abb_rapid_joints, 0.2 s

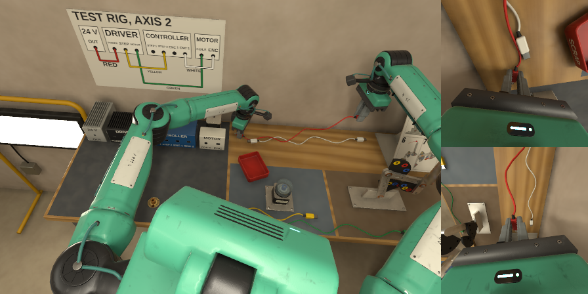R joints 111 33 -110 56 -71 93 -89, 754 -338 227, -1 0 -100, 94 34 -1, 12. L joints 91 9 -106 54 -82 77 -58, 753 55 13, 3 1 -100, -98 22 -3, 12. Torso joints 560. Base. Camera 5 5 863, 61 11 -79, 23 -97 4
T_ROB_R: MoveAbsJ [110.7,32.7,-110.4,56.1,-70.8,92.7,-89.0], vmax, fine, tool0;
T_ROB_R: g_MoveTo 11.9;
T_ROB_L: MoveAbsJ [90.7,8.8,-105.8,54.2,-81.8,76.7,-58.0], vmax, fine, tool0;
T_ROB_L: g_MoveTo 11.9;
Set_torso [560.2];
Set_base [0.0,0.0,0.0];

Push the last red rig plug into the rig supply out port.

T_ROB_R: g_MoveTo 0.0;
T_ROB_L: MoveAbsJ [91.0,8.8,-105.7,54.3,-81.7,76.9,-57.9], vmax, fine, tool0;
T_ROB_L: g_MoveTo 6.2;
Set_base [0.0,-0.1,0.0];
